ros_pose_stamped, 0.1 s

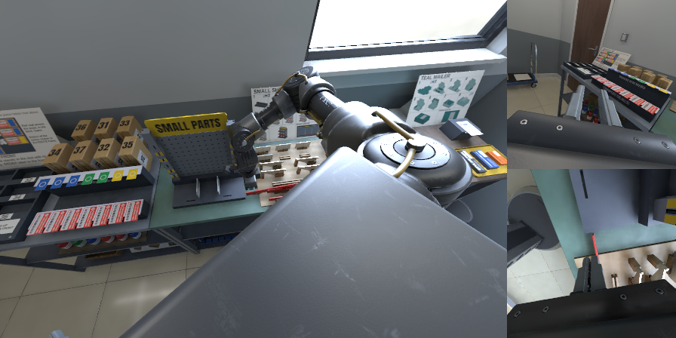R 394 -284 105, -7 -5 -100, 85 -52 -3, 2. L 348 406 195, 96 29 0, 29 -96 0, 26. Base. Head -41 56. Camera 104 -47 795, 42 -37 -83, -65 -76 0
right_pose: {position: {x: 0.3939, y: -0.2838, z: 0.1055}, orientation: {x: 0.871, y: 0.490, z: -0.041, w: 0.005}}
right_gripper: {position: 0.0019}
left_pose: {position: {x: 0.3480, y: 0.4055, z: 0.1950}, orientation: {x: -0.700, y: -0.102, z: -0.699, w: 0.102}}
left_gripper: {position: 0.0256}
base: {forward: 0.0000, left: 0.0000, turn_left: 0.000}
head: {pan: -0.714, tilt: 0.973}

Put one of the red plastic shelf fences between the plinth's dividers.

right_pose: {position: {x: 0.3698, y: -0.3203, z: 0.1064}, orientation: {x: 0.872, y: 0.490, z: -0.016, w: 0.010}}
right_gripper: {position: 0.0260}
left_pose: {position: {x: 0.3480, y: 0.4058, z: 0.1950}, orientation: {x: -0.700, y: -0.102, z: -0.699, w: 0.102}}
base: {forward: -0.0002, left: 0.0000, turn_left: 0.000}
